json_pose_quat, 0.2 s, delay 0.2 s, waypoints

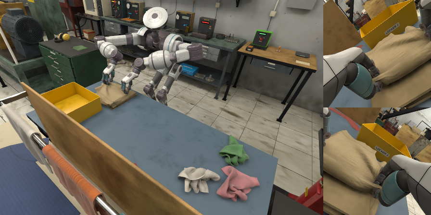R 786 -21 57, 13 1 -99, 99 5 13, 2, tips 24 51 150, 30 73 153, 6 74 153. L 778 198 57, 13 0 -99, -99 5 -13, 4, tips 24 -48 150, 30 -73 154, 6 -73 153. Base. Camera 1586 1126 825, -65 -45 -61, -60 80 5
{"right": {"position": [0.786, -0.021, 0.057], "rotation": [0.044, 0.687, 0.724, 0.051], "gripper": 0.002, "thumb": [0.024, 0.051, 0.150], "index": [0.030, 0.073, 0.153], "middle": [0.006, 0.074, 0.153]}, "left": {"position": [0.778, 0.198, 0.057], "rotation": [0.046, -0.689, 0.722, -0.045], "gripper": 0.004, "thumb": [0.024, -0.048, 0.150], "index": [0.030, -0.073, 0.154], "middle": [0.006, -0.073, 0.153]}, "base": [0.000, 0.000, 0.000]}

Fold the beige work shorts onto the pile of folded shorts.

{"right": {"position": [0.789, -0.021, 0.053], "rotation": [0.047, 0.686, 0.724, 0.053], "gripper": 0.000, "thumb": [0.024, 0.070, 0.143], "index": [0.029, 0.057, 0.147], "middle": [0.006, 0.065, 0.150]}, "left": {"position": [0.783, 0.199, 0.055], "rotation": [0.050, -0.690, 0.721, -0.047], "gripper": 0.000, "thumb": [0.025, -0.069, 0.142], "index": [0.029, -0.055, 0.147], "middle": [0.007, -0.066, 0.151]}}
